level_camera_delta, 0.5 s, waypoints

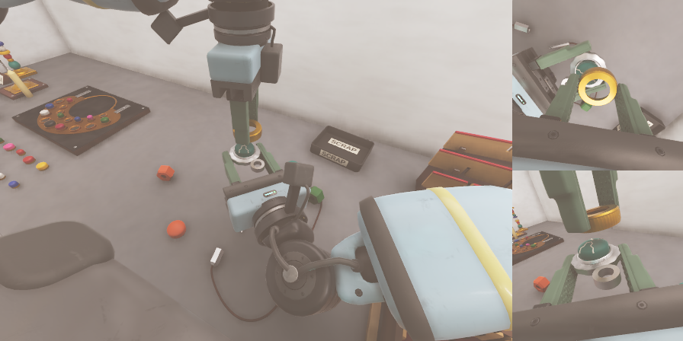R -20 249 268, -36 0 93, 93 -1 36, 50. L -14 194 278, 1 100 1, 23 -1 97, 44. Base. Head 28 47. Camera 1153, 0 73 68, 100 0 0

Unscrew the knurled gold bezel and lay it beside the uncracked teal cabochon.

R500500501500500500485 L540579603500507500484
